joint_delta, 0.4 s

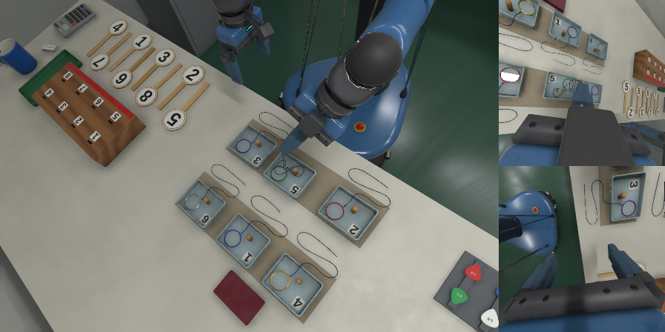R joints -36 19 97 1 -112 113, 451 65 134, 3 5 -100, 97 24 4, 94. L joints 24 1 112 29 -83 -2, 538 300 150, 62 -25 -74, 16 -89 43, 0. Torso joints 702. Camera 686 550 699, -11 -44 -89, -77 61 -20

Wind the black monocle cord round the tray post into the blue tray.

R500500499500500500500 L518478423483545442501
